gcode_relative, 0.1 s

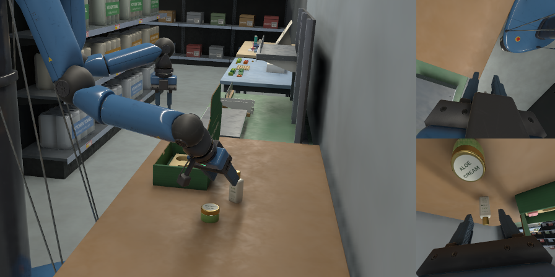R 597 -270 90, 41 55 -73, -84 54 -6, 56. L 376 302 120, 0 -2 -100, -100 -8 0, 31. Base. Camera 556 -1426 573, 0 95 -31, 100 2 4

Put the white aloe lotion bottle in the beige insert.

T1 G91 G1 X-0.7 Y-1.3 Z-2.5 A1.0 B0.5 C-1.7 S56.3
